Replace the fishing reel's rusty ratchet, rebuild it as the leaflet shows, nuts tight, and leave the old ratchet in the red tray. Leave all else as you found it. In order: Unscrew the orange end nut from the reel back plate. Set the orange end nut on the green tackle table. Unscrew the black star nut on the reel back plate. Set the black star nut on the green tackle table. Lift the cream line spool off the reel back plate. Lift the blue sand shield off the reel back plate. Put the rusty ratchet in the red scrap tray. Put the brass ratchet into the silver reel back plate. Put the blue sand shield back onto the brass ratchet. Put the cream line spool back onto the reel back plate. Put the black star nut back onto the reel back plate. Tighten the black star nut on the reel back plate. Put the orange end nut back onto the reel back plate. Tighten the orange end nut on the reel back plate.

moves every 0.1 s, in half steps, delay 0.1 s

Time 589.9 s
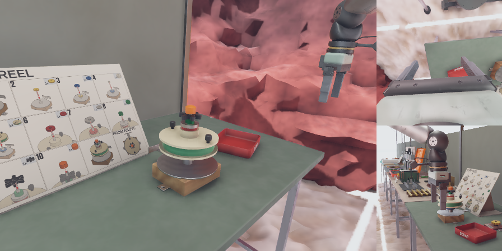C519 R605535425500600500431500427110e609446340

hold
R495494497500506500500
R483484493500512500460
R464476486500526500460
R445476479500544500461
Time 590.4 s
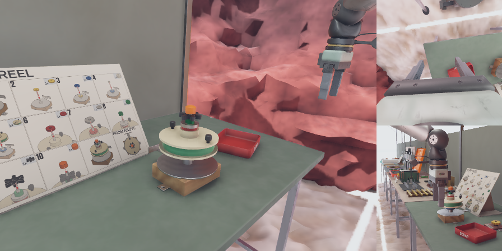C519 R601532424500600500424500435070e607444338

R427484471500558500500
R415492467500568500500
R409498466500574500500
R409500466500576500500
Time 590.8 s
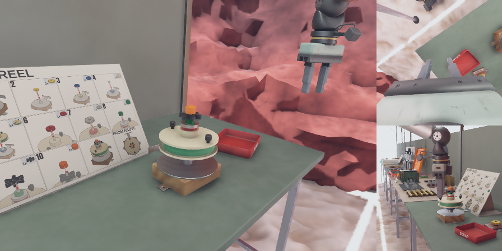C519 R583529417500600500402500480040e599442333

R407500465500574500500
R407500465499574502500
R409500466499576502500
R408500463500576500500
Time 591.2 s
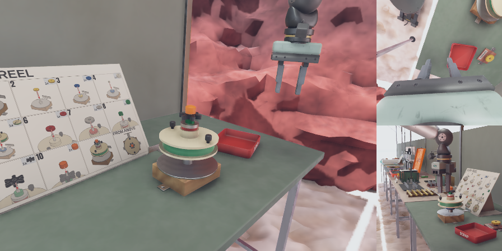C519 R562529409500600500407500537040e591441328

R407500465500576500500
R409500466500574500500
R409500466500574500500
R407500465500576500500
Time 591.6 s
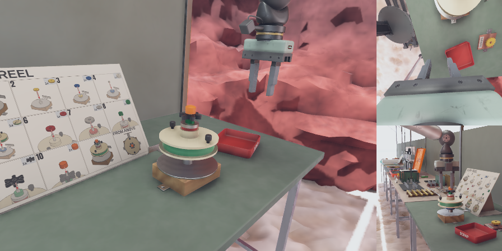C519 R542529401500600500442500581040e582442325

R407500465500576500500
R410500464500574500500
R407500465502574501500
R407500465502576501500
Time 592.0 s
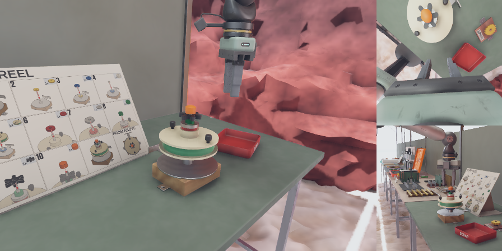C519 R521529393501600500496500600040e571445323

R415502467499570502500
R425502470499562502500
R443500478500548500500
R462500485500530500500
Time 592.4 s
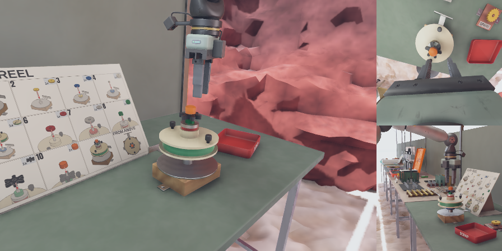C519 R504529387500600500541500591040e562450320

R482500494500516500500
R495500497
hold
hold
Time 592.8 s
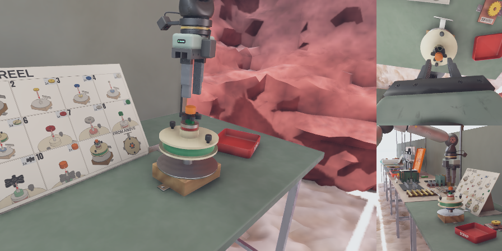C519 R502529386500600500548500588040e560450320

hold
R500506500
R500514500502502501500
R498524499
R498530499500502500500
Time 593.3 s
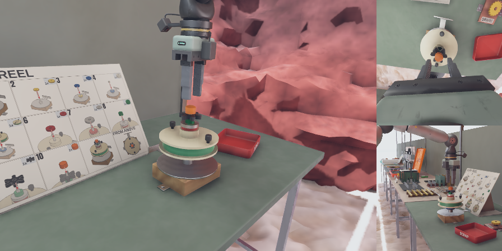C519 R502532386500600500549500587040e560451320

R498532499
R501528498
R501520498
R500514500500502500500
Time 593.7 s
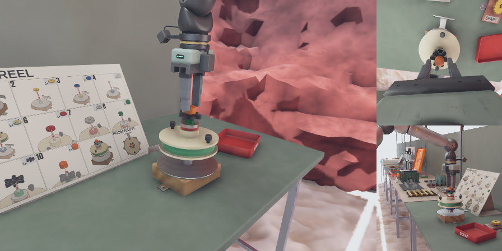C519 R502538385500600500549500587040e559452320

hold
hold
hold
R500500500500500500460
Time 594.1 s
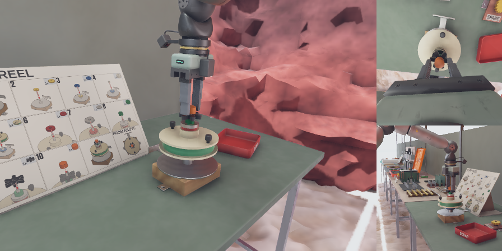C519 R502539385500600500550500587040e558452320

hold
hold
hold
R498500499500476500500e511496509
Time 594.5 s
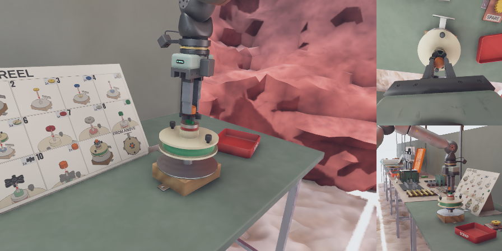C519 R502539385500600500550500587023e558452321

R499500497500432500500
R499500497500402500500
R499500497500392500500
R499500497500390500500
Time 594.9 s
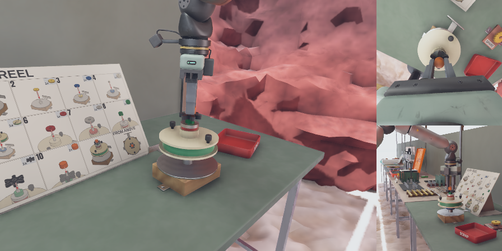C519 R502539386500600500488500599023e562451324

R499500497500392500500
R499500497500392500500
R499500497500392500500
R499500497500392500500
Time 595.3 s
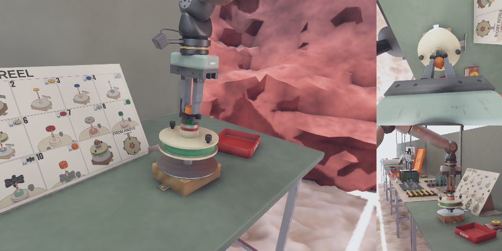C519 R502539386500600500419500559023e565451328

R499500497500392500500
R499500497500392500500
R500500496500392500500
R500500496500392500500
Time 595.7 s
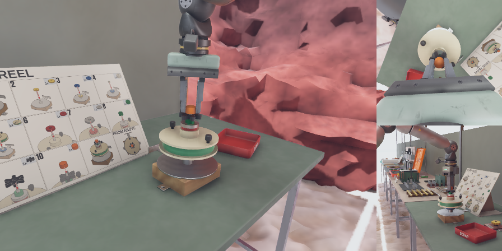C519 R502539386500600500402500480023e569451332

R500500496500392500500
R500500496500392500500e521504524
R502500497500392500500
R502500497500392500500
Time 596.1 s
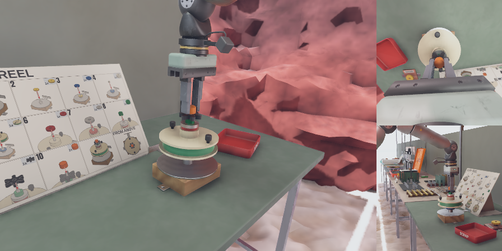C519 R502539386500600500448500415023e573452336

R501500498500392500500
R501500498500394500500
R501500498500392500500
R501500498500392500500
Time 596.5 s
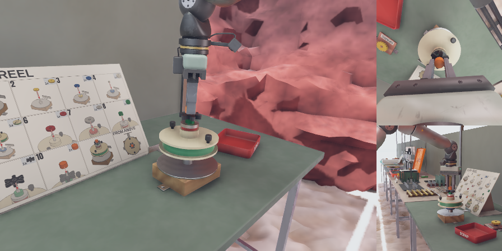C519 R502539385500600500527500404023e576453341

R501500498500392500500
R501500498500394500500
R501500498500394500500
R501500498500392500500e519516527
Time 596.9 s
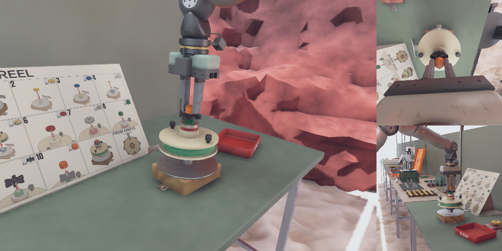C519 R502539385500600500589500454023e579456345

R500500500500394500500
R500500500500394500500
R500500500500392500500
R498500499500392500500
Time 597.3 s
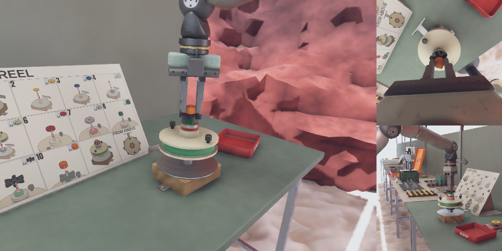C519 R502539385500600500594500534023e583459351

R498500499500394500500
R498500499500418500500
R498500499500462500500
hold
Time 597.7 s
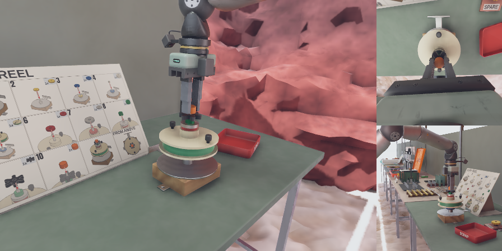C519 R502539385500600500560500580023e585462355

hold
R498500499500500500510
hold
hold
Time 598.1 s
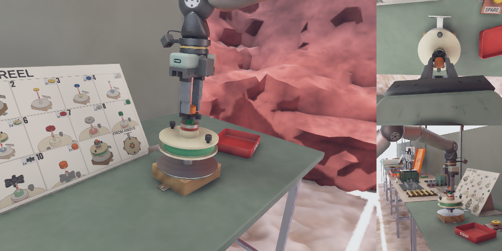C519 R502539385500600500560500580033e585462355

hold
R500500500500508500500
R500500500500546500500e499492495
R500500500500588500500
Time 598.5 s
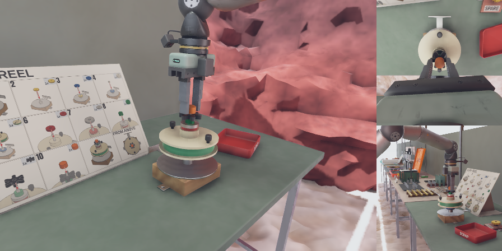C519 R502539385500600500571500570033e584461354

R502500501500606500500
R500500500500608500500
R500500500500610500500
R499500502500610500500
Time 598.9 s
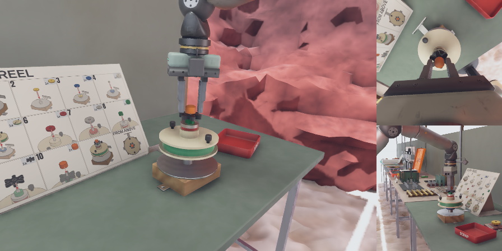C519 R502539385500600500600500495033e581457349

R502500501500608500500
R500498500500608500500
R500498500500608500500
R500500500500608500500e488494481
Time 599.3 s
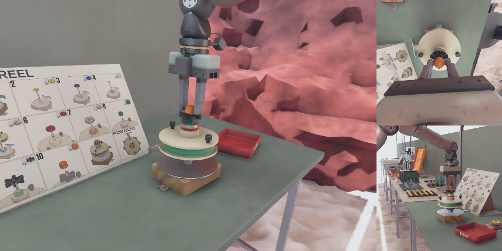C519 R502539385500600500563500423033e577454343

R500500500500610500500
R500500500500610500500
R500498500500608500500
R500500500498608499500
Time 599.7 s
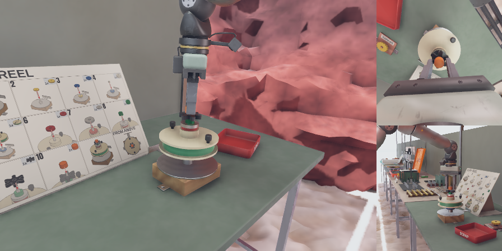C519 R502539385500600500484500401033e574453338

R500500500498608499500
R500500500500608500500
R500500500500608500500
R500500500500610500500
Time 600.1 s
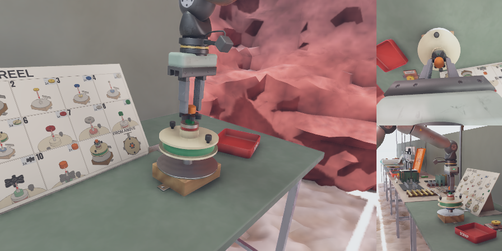C519 R502539385500600500416500445033e570452334

R500500500500608500500
R500500500500608500500
R500502500500608500500
R500500500500610500500e489498487
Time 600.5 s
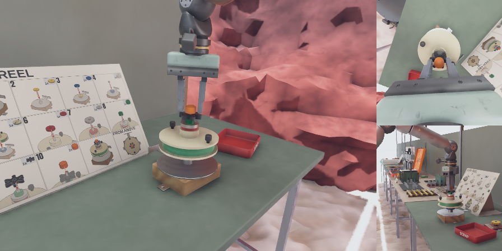C519 R502539385500600500403500526033e567451329

R500500500500608500500
R502500501500608500500
R500500500500610500500
R500500500500610500500
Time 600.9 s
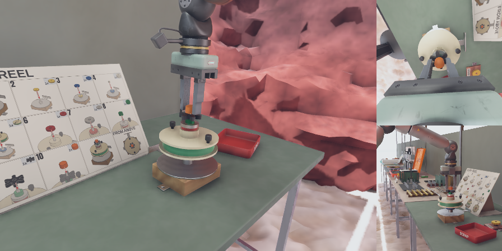C519 R502539385500600500455500589033e563451326

R500500500500608500500
R500500500500608500500
R500500500500608500500
R500500500500600500500
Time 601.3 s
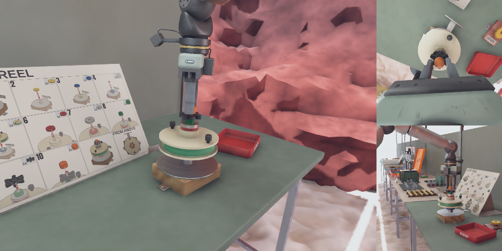C519 R502539385500600500536500593033e559452322

R500500500500562500500
R500500500500522500500
hold
hold
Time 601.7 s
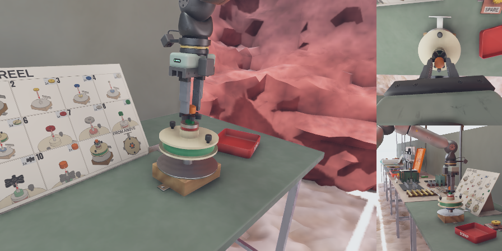C519 R502539385500600500561500580033e558452320

R500500500500498500466
hold
hold
hold
R500500500500492500500
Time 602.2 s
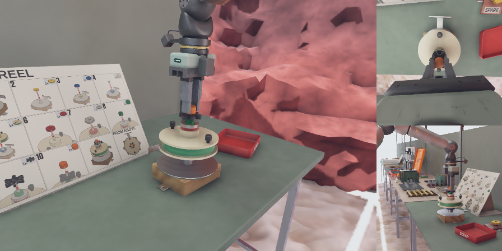C519 R502539386500600500560500580023e558452320

R500500500500454500500
R500500500500412500500
R500500500500394500500
R500500500500392500500
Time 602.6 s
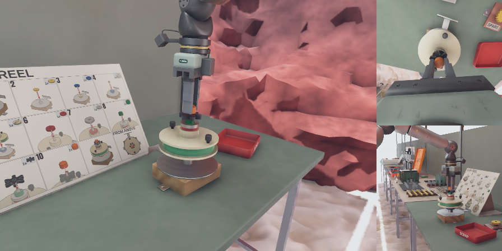C519 R502539385500600500519500598023e561452323

R500500500500392500500
R500500500500392500500e522496522
R500500500500392500500
R500500500500390500500
